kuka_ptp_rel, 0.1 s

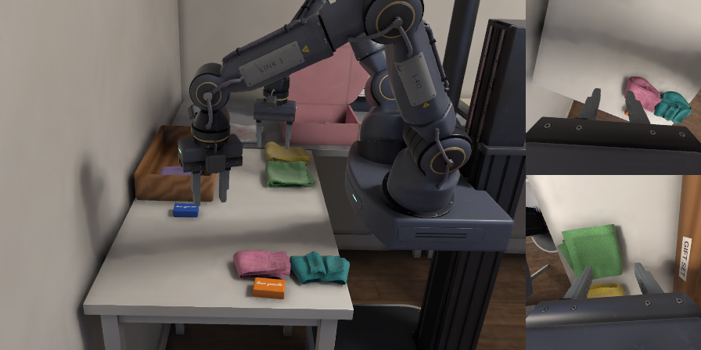R joints 3 26 19 121 -39 47 -41, 374 -152 879, 1 0 -100, 100 -9 1, 67. L joints 7 30 1 87 -18 61 -68, 515 278 932, 3 -8 -100, -94 -34 0, 40. Torso joints 480. Base. Camera 440 1113 1371, -3 -91 -42, -100 2 3

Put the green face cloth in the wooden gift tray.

R: PTP_REL {A1 -0.12, A2 -0.12, A3 0.00, A4 0.96, A5 -0.54, A6 -0.65, A7 -0.14}
R: GRIP(70.3)
